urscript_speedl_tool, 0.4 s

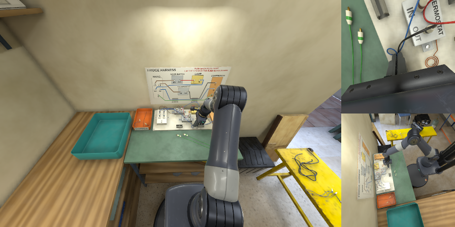R 192 700 569, -28 96 1, 3 0 100, 2. Base. Head 0 45. Camera 728, 0 71 71, 100 0 0

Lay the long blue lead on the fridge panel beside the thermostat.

speedl(in_tool([-0.012, -0.035, -0.002, 0.16, -0.01, -0.60]), a=5)
rq_move(227)
set_base([0.000, 0.000, 0.000])
set_head([0.00, 0.00])
